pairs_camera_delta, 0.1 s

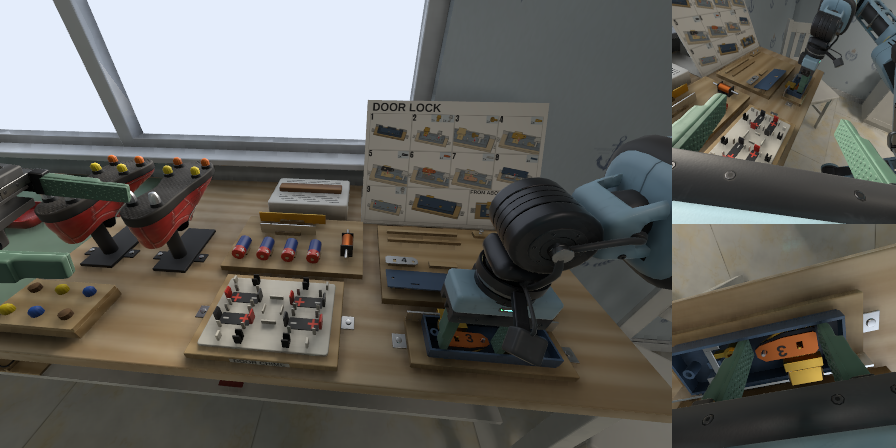R 193 168 375, 0 81 59, -100 -6 7, 66. L -238 -2 254, 94 8 33, 23 57 -79, 110. Base. Camera 398, 0 -81 -59

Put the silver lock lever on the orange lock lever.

R: position x=-2 y=-15 z=-7 rotation rx=+0.3 ry=+0.0 rz=+0.0 grip=+12 | L: position x=+0 y=+0 z=+0 | base forward=+0 left=+0 turn_left=+0.0
